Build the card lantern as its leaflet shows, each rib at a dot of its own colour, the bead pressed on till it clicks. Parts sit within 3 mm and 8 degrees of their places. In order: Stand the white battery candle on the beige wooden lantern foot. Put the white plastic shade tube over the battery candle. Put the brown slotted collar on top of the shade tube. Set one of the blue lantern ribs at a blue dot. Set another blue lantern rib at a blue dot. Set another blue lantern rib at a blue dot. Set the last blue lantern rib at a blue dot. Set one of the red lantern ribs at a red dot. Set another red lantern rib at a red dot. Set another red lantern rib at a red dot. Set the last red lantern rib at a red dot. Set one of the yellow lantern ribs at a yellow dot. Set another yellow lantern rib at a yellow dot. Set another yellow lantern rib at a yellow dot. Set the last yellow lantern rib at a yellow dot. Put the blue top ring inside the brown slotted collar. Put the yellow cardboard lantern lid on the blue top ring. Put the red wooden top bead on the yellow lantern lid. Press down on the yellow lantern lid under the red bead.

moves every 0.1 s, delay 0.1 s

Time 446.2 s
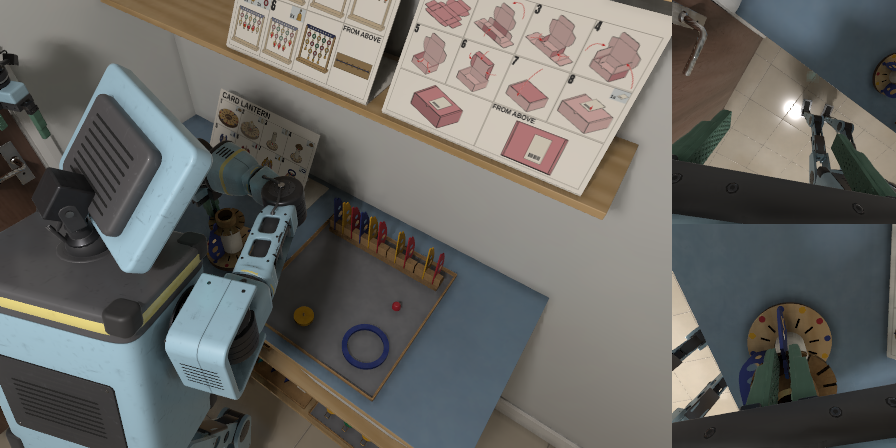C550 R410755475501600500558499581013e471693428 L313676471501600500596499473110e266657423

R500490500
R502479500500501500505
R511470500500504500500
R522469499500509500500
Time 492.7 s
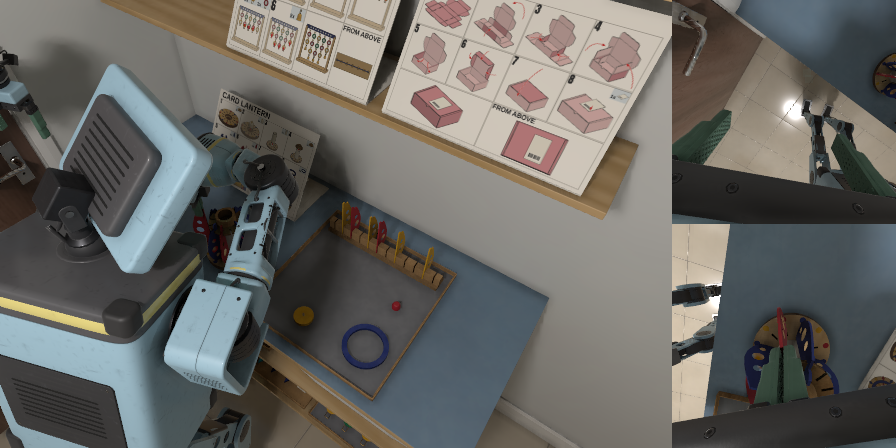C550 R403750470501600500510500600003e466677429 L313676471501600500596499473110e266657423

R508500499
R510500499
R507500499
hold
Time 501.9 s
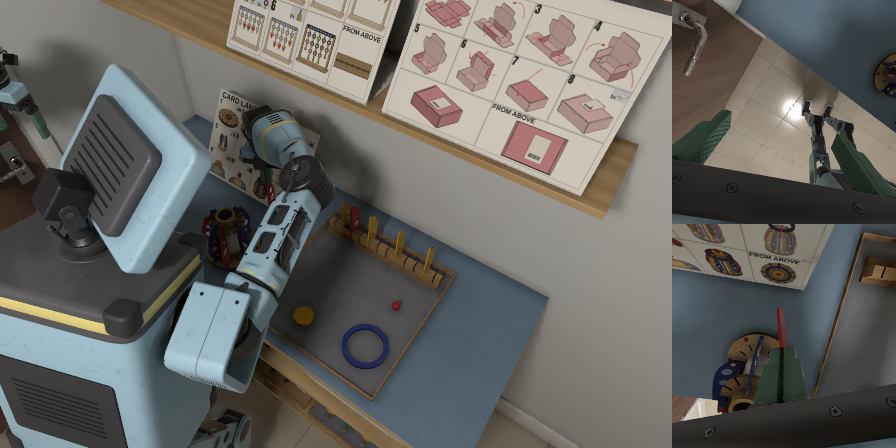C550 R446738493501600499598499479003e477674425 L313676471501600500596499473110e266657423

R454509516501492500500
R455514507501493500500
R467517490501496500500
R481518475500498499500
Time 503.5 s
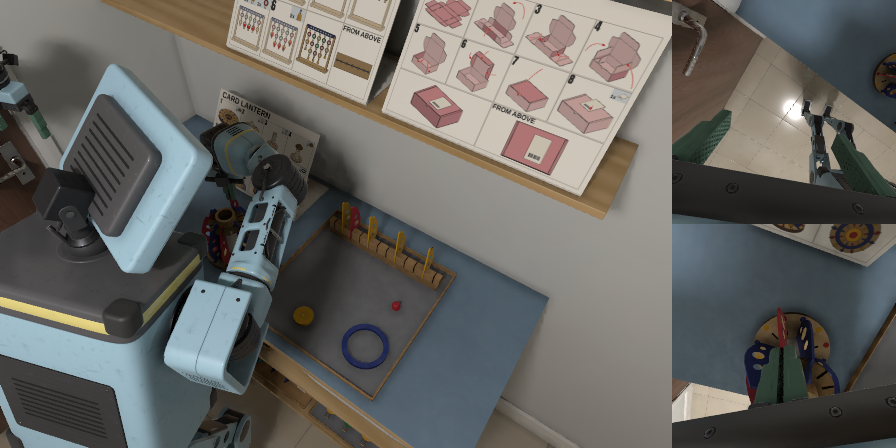C550 R423750485501600500600499490003e471675427 L313676471501600500596499473110e266657423

R500500493
hold
hold
hold
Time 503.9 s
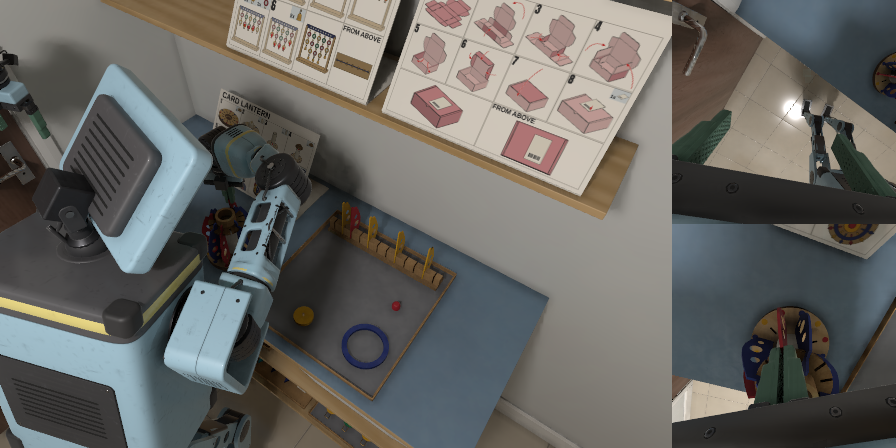C550 R423750483501600500600499490003e472675427 L313676471501600500596499473110e266657423

hold
hold
R499500496
R498500492
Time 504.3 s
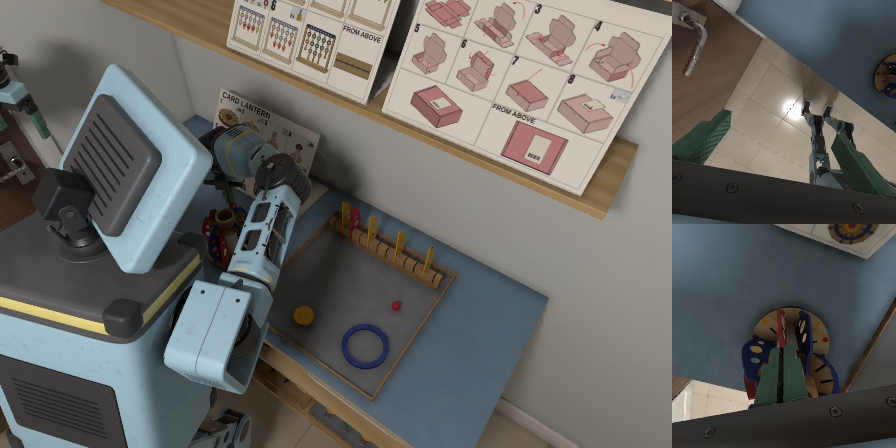C550 R423750482501600500600499490003e472675427 L313676471501600500596499473110e266657423

R499501494
R500502497
R500506499
R500509500
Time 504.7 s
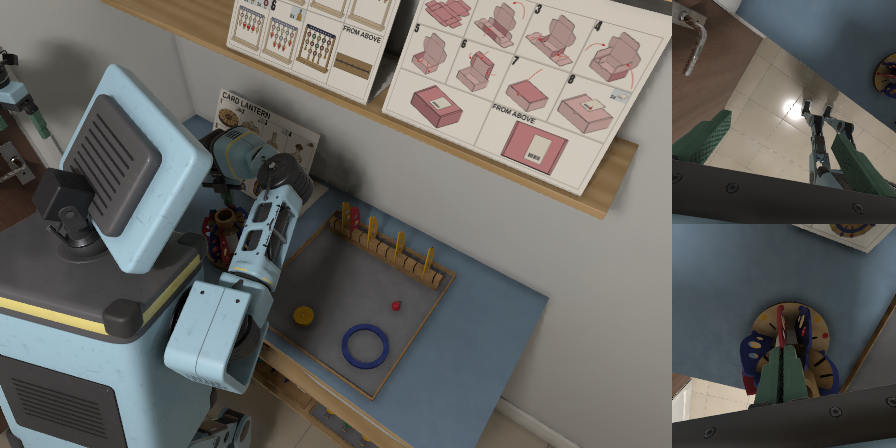C550 R422751480501600500600499490003e473674426 L313676471501600500596499473110e266657423

R500509500
R500508500
R500505500
hold
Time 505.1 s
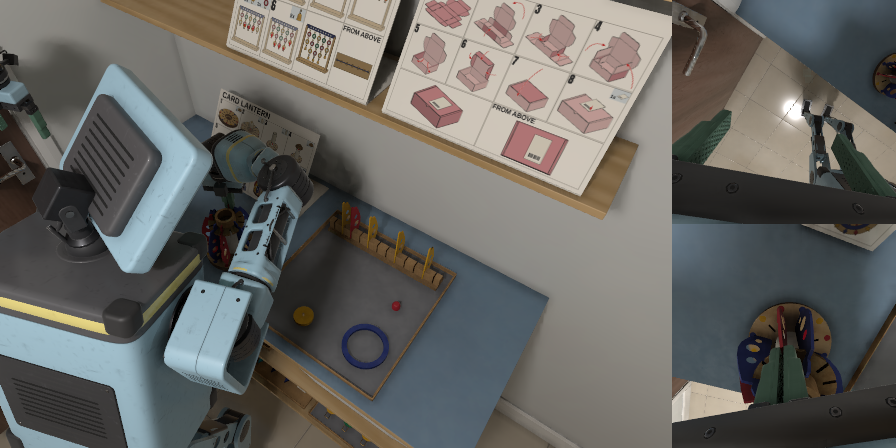C550 R422754480501600500600499490003e473676427 L313676471501600500596499473110e266657423

hold
R500502500500500499510
hold
hold
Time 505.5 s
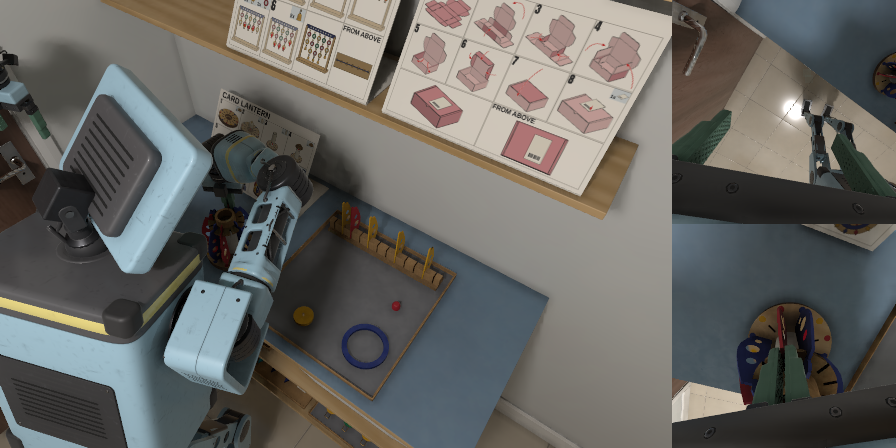C550 R422755480502600500600498490013e473676427 L313676471501600500596499473110e266657423

hold
hold
hold
R500489500
R502477500500501500505
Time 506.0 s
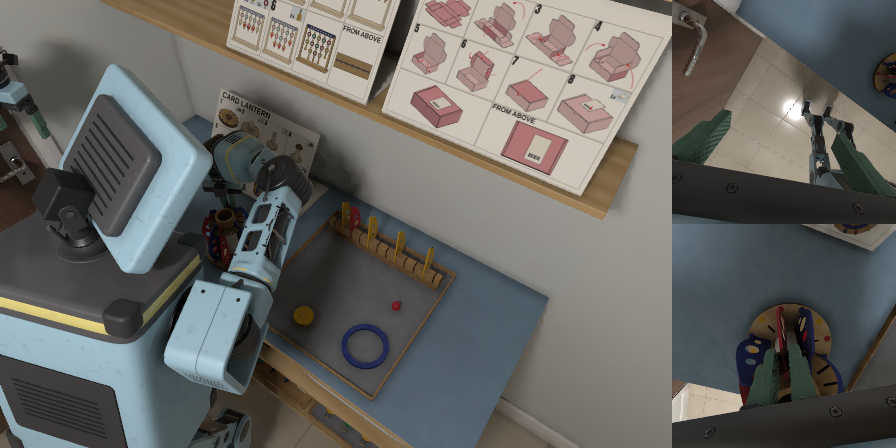C550 R422753480502600500600498490013e473675427 L313676471501600500596499473110e266657423

R513470500500502501500
R526471499500504501500
R540482499500507500500
R549495498500508500500
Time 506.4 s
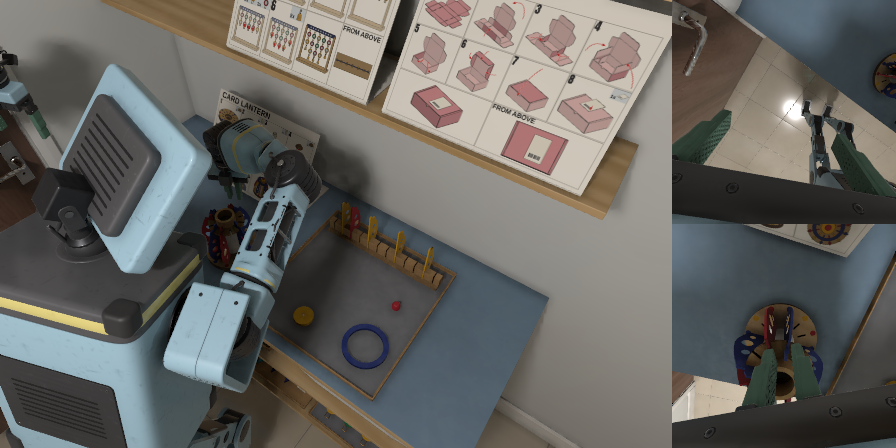C550 R432742480501600500599499484018e481669423 L313676471501600500596499473110e266657423

R554502498500508500500
R555501498500509500500
R554502498500509500500
R554502498500509500500e527500482
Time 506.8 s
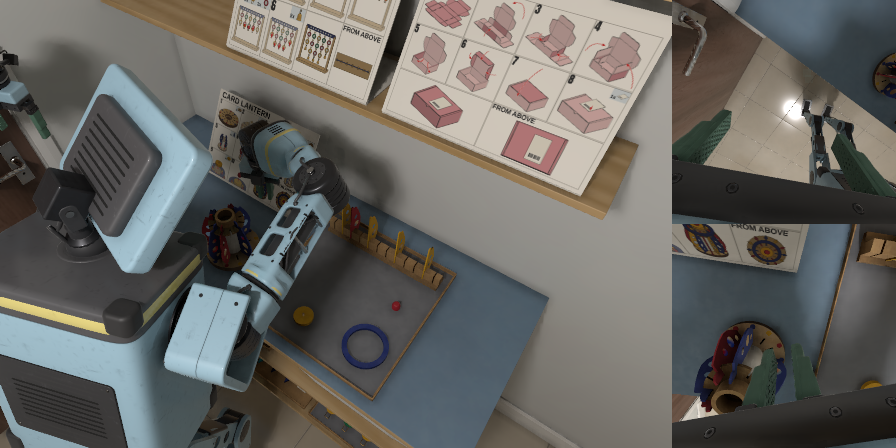C550 R456743479501600500596499471018e496670415 L313676471501600500596499473110e266657423

R554502499500509500500e524501483
R554501499500509500500e522502483
R554502498500509500500
R555501498500509500500
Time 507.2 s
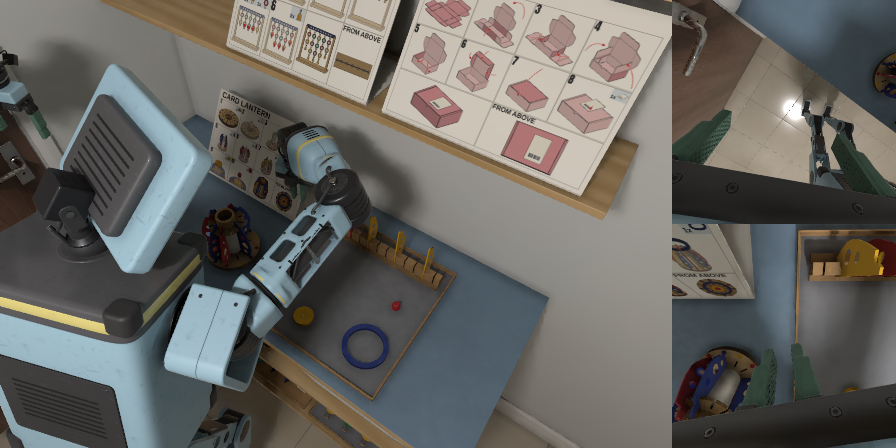C550 R480743479500600501591500458018e506670408 L313676471501600500596499473110e266657423

R555502498500509500500
R554502498500509500500
R553502498500509500500
R549504498500508500500
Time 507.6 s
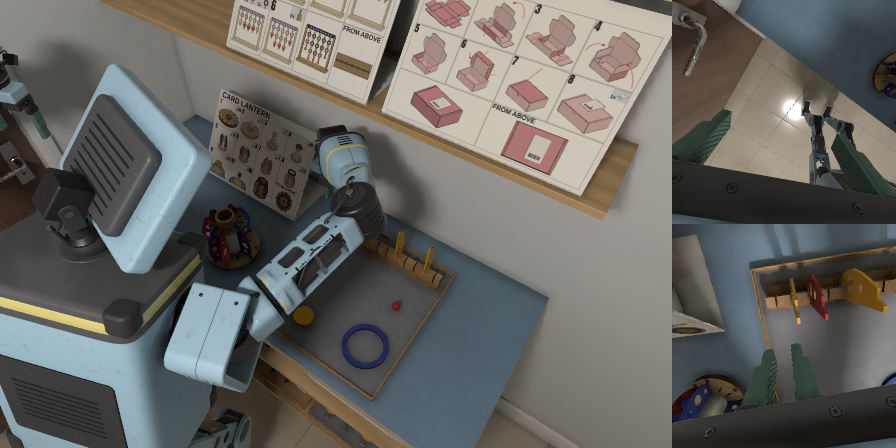C550 R503744478500600500584500446018e513674402 L313676471501600500596499473110e266657423

R535509499499505499500
R519514499499503499500
R507510500
R502503500500500499500
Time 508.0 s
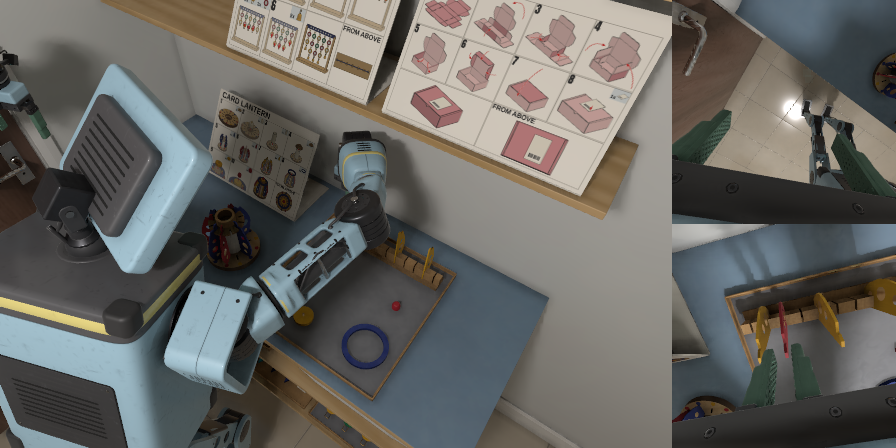C550 R514748478500600499581499442018e514678402 L313676471501600500596499473110e266657423

hold
hold
R500507501
R500514501
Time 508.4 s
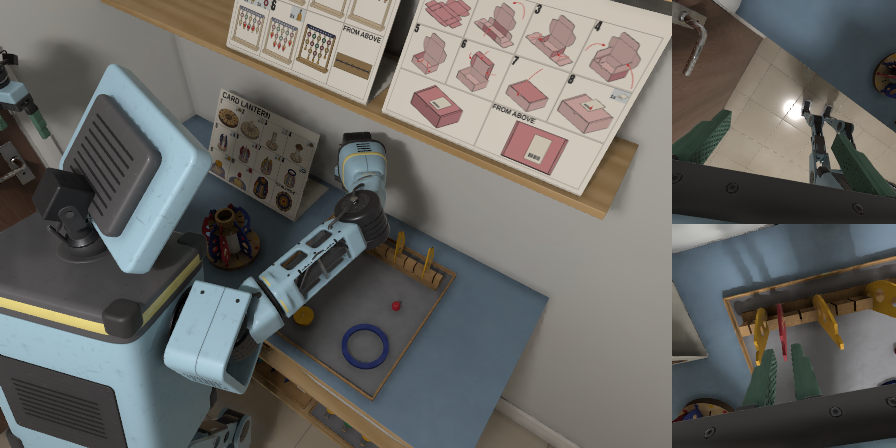C550 R514749478501600499581499442018e513678402 L313676471501600500596499473110e266657423

R500517500
R500514501
R500509500
hold
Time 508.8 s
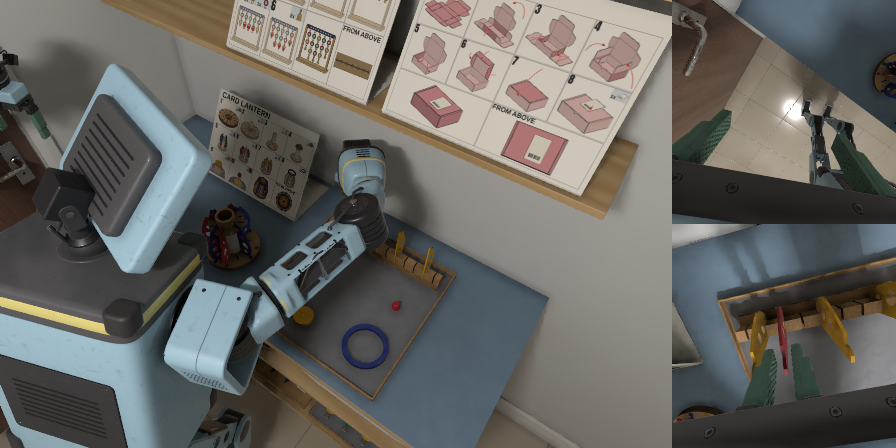C550 R513755478501600499581499442018e513681403 L313676471501600500596499473110e266657423

hold
R500499500500500500482
hold
hold
hold
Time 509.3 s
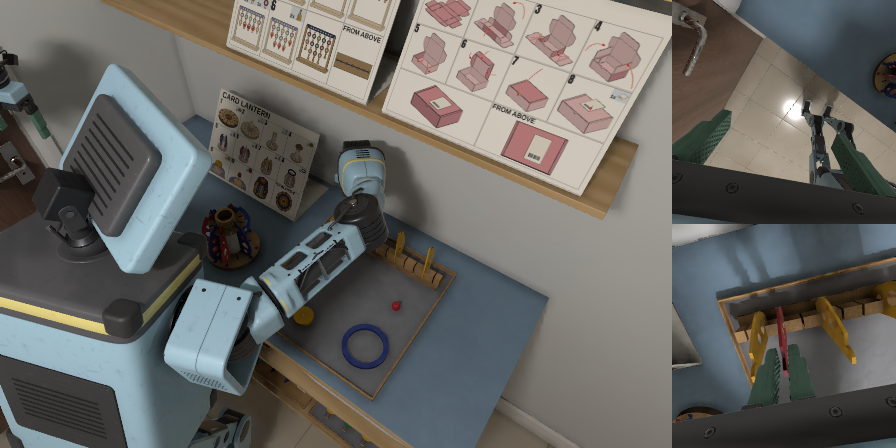C550 R514755478501600499581499442003e513681403 L313676471501600500596499473110e266657423

hold
hold
R500489500e499490500
R499476499e500484497
R495463495
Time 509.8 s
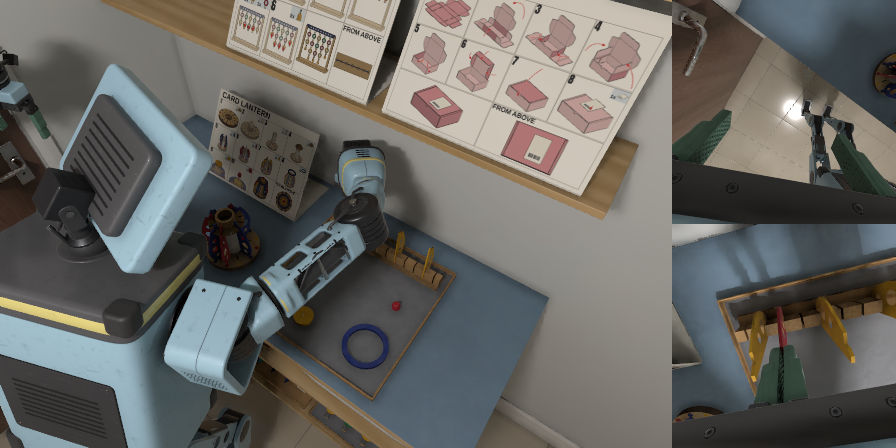C550 R514752478501600499581499442003e513677403 L313676471501600500596499473110e266657423

R490459488
R481472475
R472491465500501500500
R465501466500507500500
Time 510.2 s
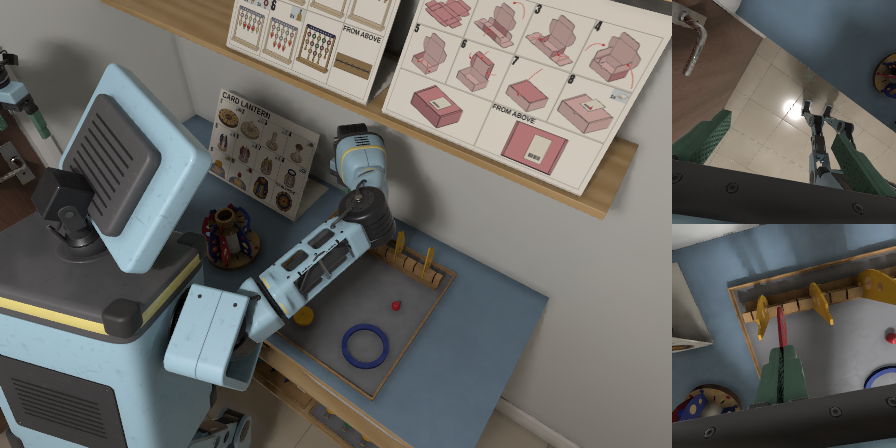C550 R507738470502600500581499442003e519669393 L313676471501600500596499473110e266657423

R459502476499514501500
R455503489499522501500e494489504
R452504499500529501500
R451504502500531501500
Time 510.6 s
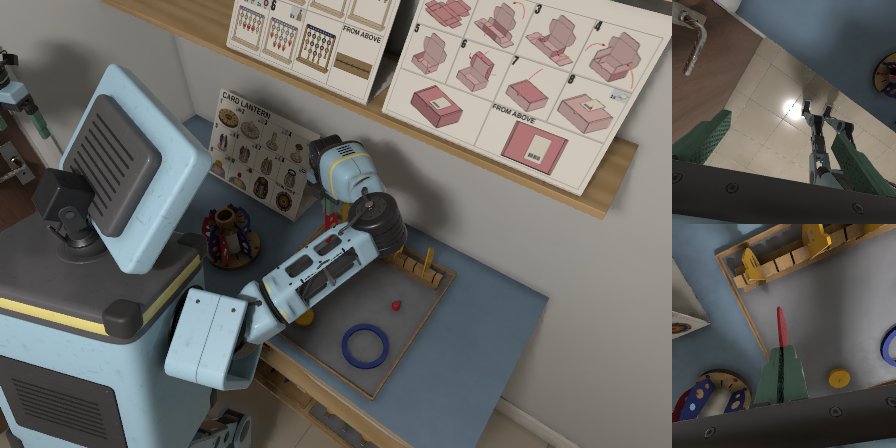C550 R490740461501600500564499423003e517665393 L313676471501600500596499473110e266657423

R451503503500532501500
R452504503500532501500
R452504503500531501500
R453506503500529501500
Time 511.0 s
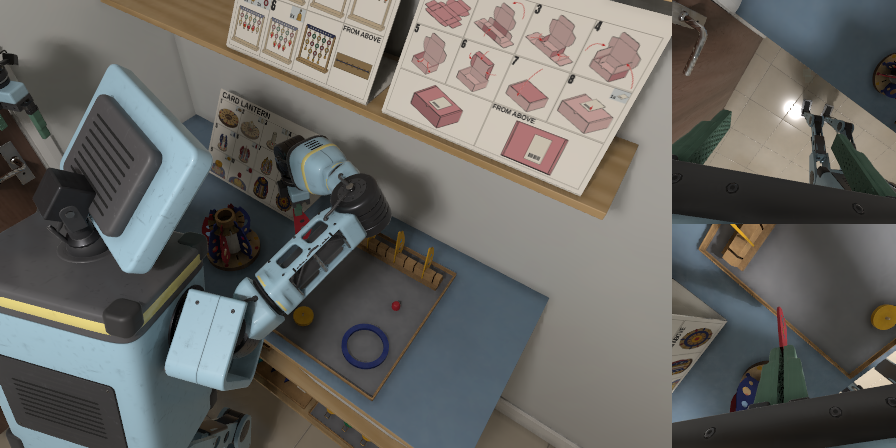C550 R469741462501600500521500402003e508662402 L313676471501600500596499473110e266657423

R454508503500526501500e473493522
R456511505500517500500 Le500498499
R458513506
R466513506
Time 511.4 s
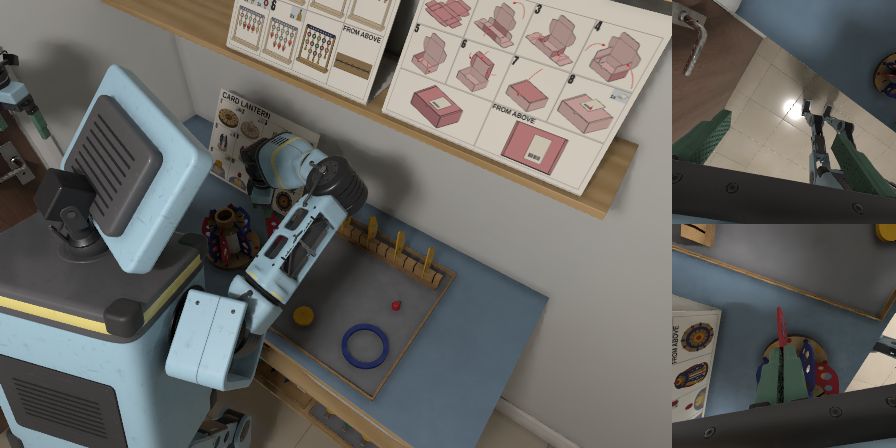C550 R449745464501600500490500401003e495661413 L313676471501600500596499474110e266657422

R475513504499500500500
R486506503
hold
hold
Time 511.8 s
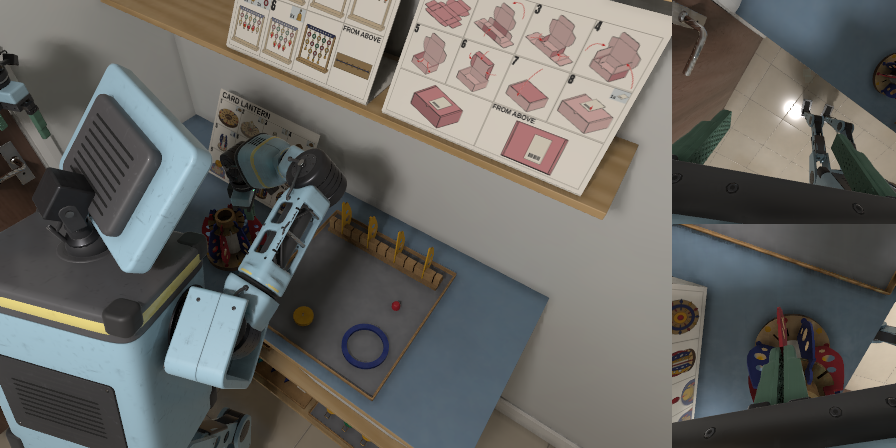C550 R440749466501600499490500401003e490663417 L313676471501600500596499473110e266657423

hold
R499502499
R498503499
R497503499
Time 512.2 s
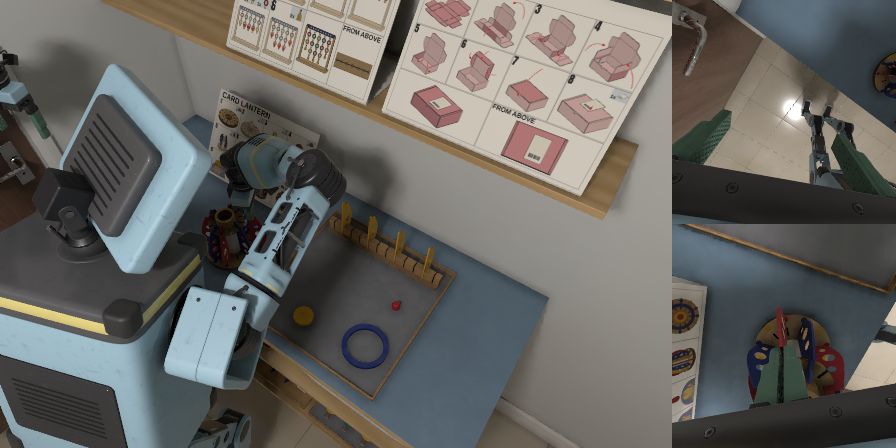C550 R439750465501600500490500401003e490663417 L313676471501600500596499473110e266657423

R496501500
R493500501
R490500501
R492500500
